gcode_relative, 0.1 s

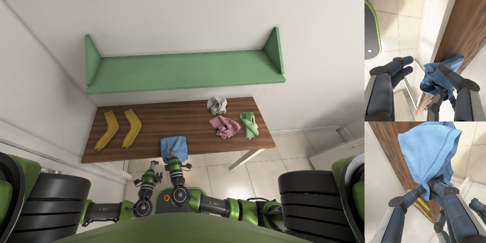R 332 67 874, 68 26 -68, -71 3 -70, 0, tips 0 -5 146, 12 3 147, -12 5 147. L 272 137 822, 60 -16 -78, 80 17 58, 48, tips 0 33 146, 12 -32 147, -12 -32 147. Base. Camera 99 1 1611, 52 0 -85, 0 -100 0

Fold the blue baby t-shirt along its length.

T1 G91 G1 X-0.7 Y0.3 Z-2.1
T2 G91 G1 X0.0 Y0.0 Z0.0 A0.0 B0.0 C0.0 S47.5
